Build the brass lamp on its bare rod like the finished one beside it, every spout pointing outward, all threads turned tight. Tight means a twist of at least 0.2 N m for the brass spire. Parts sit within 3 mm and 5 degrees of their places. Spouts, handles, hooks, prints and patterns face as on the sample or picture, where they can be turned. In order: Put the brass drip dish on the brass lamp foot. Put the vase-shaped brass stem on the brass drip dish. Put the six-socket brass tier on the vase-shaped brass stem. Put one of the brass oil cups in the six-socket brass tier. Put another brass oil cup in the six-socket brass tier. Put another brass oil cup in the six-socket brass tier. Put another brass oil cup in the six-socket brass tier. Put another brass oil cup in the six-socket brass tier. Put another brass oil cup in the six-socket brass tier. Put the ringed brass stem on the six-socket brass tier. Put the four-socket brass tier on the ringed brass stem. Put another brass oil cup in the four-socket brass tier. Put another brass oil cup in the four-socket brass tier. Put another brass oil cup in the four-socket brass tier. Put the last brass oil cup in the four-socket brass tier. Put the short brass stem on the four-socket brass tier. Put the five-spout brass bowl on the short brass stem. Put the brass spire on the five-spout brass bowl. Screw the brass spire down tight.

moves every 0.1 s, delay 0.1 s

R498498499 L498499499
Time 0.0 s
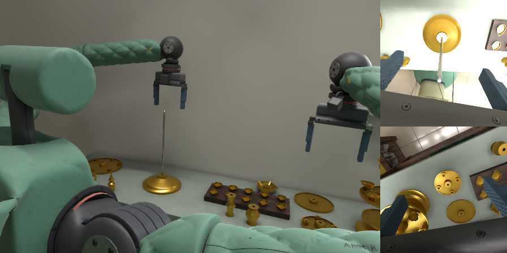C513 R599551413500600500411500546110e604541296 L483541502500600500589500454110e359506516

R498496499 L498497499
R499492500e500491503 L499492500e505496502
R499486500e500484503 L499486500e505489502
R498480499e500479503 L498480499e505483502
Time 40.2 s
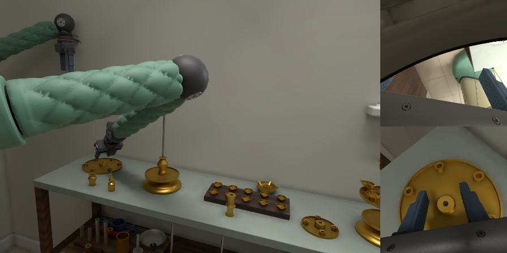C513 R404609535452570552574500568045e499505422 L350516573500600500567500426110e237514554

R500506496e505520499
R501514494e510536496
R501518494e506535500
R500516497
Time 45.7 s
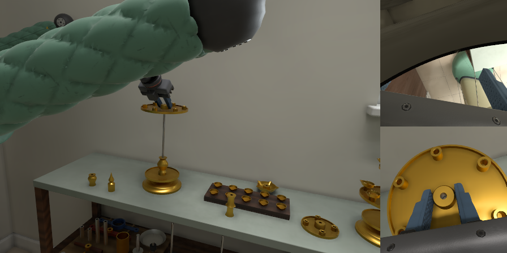C513 R480540497527571565592500462032e512477345 L350517573500600500567500426110e237514554

R500502497501500500500
R500501497
hold
hold
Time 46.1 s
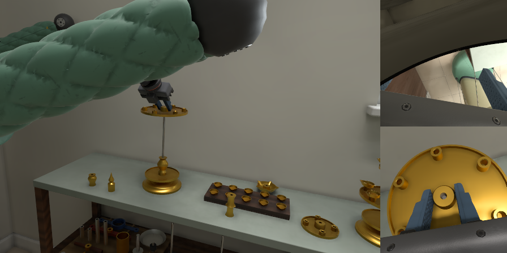C513 R480542496527570566593500462032e513479345 L350517573500600500567500426110e237514554

R500498498
R500503498
R500510498e503507508
R500522498e504510511
R500531498e506516513
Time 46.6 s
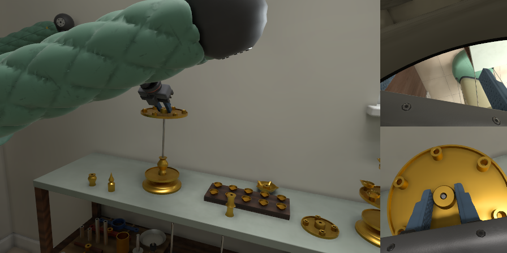C513 R480546497527570566593500462032e514481347 L350516573500600500567500426110e237514554

R500537497e508523513
R499538497e508524514
R499539497e507524515
R500539498e506523516
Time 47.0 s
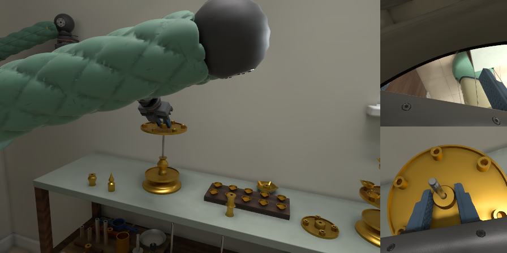C513 R480563497527570566592500462032e517490350 L350517573500600500567500426110e237514554

R500539498e507527514
R500536498e506527514
R500532498e505522512
R499525498e503519512
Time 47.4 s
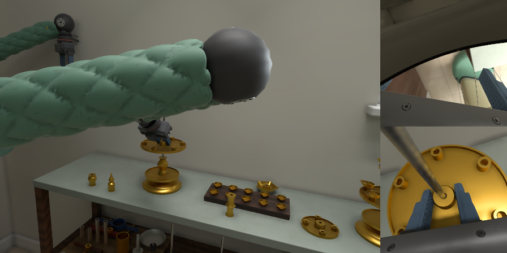C513 R480580497527570566592500462032e520500354 L350517573500600500567500426110e237514554

R499517497e502514509
R500509497
R500503498
R500500498
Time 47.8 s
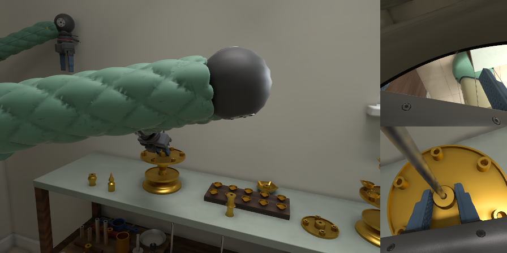C513 R480588496527570566593500462032e521504356 L350517573500600500567500426110e237514554

hold
hold
R500499499500500500512
hold
hold
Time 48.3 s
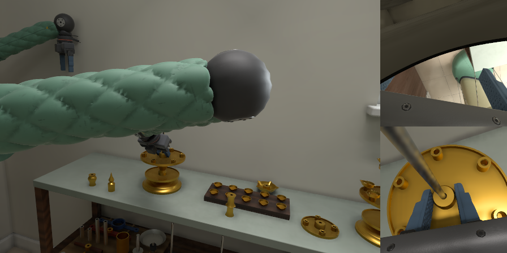C513 R480588497527571566592500462032e521505356 L350516573500600500567500426110e237514554

hold
R499498497
R497490490
R494481481
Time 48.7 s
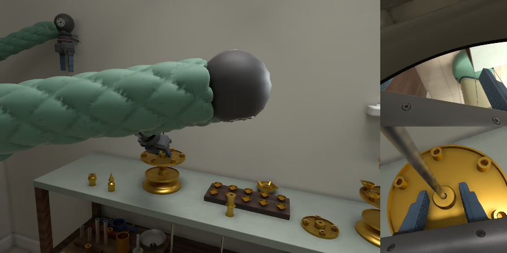C513 R480588496527571566593500462044e521504354 L350517573500600500567500426110e237514554

R494473467498501501500e497482475
R496471455495503502500e495476465
R509484447489506505500e494479460
R523503444483508508500e494486462
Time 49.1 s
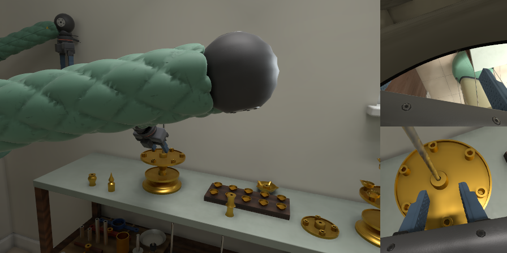C513 R478578481527574561591500459044e518496339 L350517573500600500567500426110e237514554

R536514448480510510500e495491468
R544518456478511512500e496495479
R549518478478511513500e499497505
R553517501479511513500e503498530
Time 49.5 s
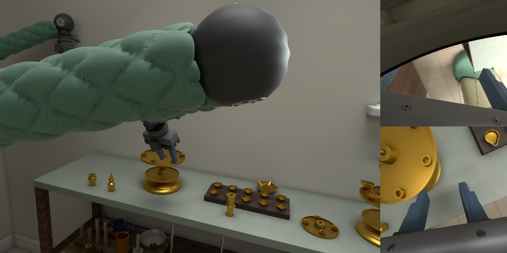C513 R493584461521592534585501447044e516494329 L350517573500600500567500426110e237514554

R553517517479511514500e505500550
R551516523481510514500e505506556
R551518522486508510500e505514550
R550521517492505506500e504517540
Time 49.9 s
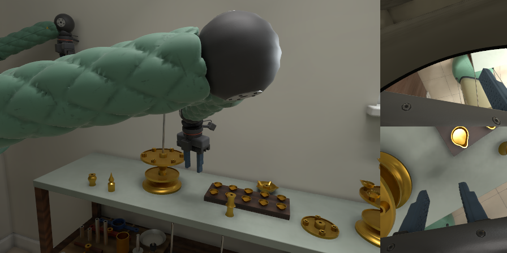C513 R515591469504600505576501434044e519496347 L350517574500600500567500426110e237514554

R539528509
R526533504
R512529501
R504520500
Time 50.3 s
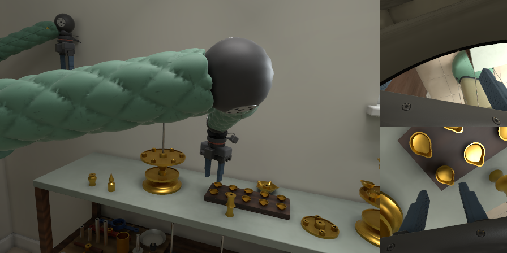C513 R530604472500600500574500432044e520503355 L350516573500600500567500426110e237514554

R500508500
hold
R500499498500500500500
hold
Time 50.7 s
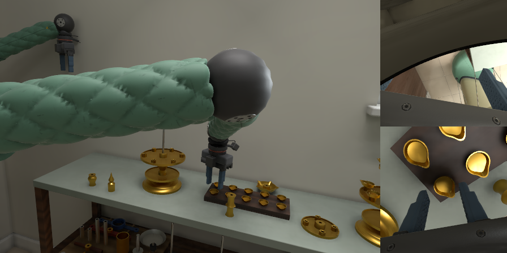C513 R530608473500600500574500432044e521504355 L350517573500600500567500426110e237514554

R500500498
R500505498
R500511498
R500514498
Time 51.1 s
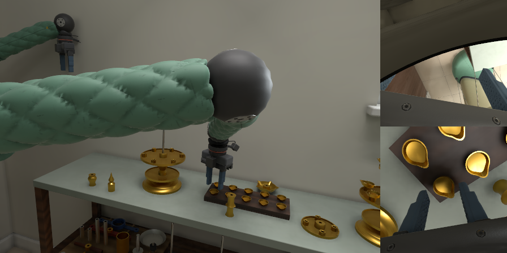C513 R531610473500600500574500432044e521506356 L350516573500600500567500426110e237514554

R500514498
R500510499
R500505499
hold
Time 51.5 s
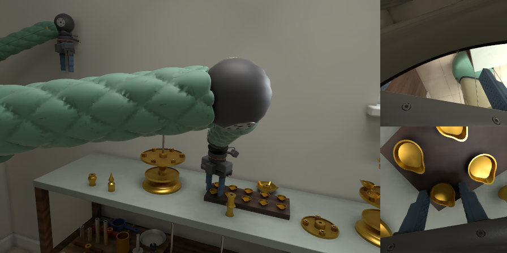C513 R531615473500600500574500432044e521508357 L350517573500600500567500426110e237514554

hold
R499499499500500500460
R500499499500500500460
R500499499500500500460
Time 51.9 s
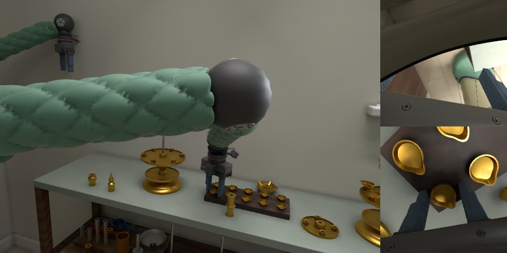C513 R531616473500600500574500432039e521508357 L350517573500600500567500426110e237514554

R500499498500500500461
hold
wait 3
R500496499
R500492499e499497507
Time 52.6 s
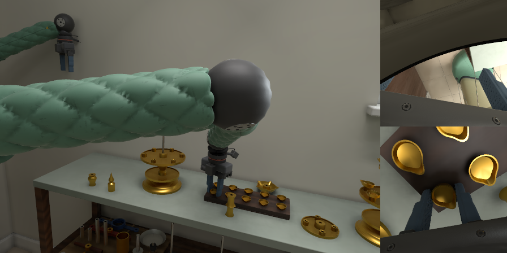C513 R531615473500600500574500432033e521508357 L350517573500600500567500426110e237514554

R500485499
R498478499500499500500
R491466501500494500500
R482456503500488500500
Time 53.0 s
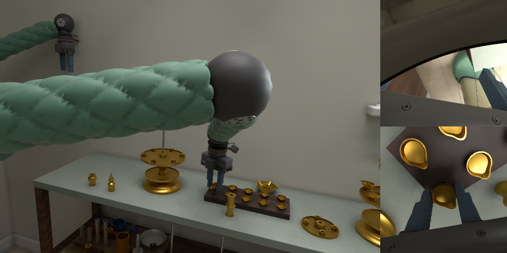C513 R529606473500600500576500435033e520503355 L350517573500600500567500426110e237514554

R470452506500479500500e495481505
R460452508500471500500e494479509
R455455510500468500500
R451457511500466501500
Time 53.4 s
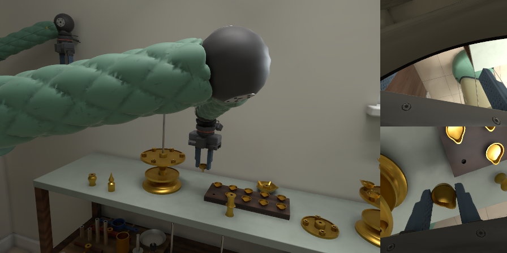C513 R514587477501600500595500468033e518494355 L350516573500600500567500426110e237514554

R450469509500466501500
R452484505500468500500
R461491501500474500500e498498515
R472494498500480500500e498497511
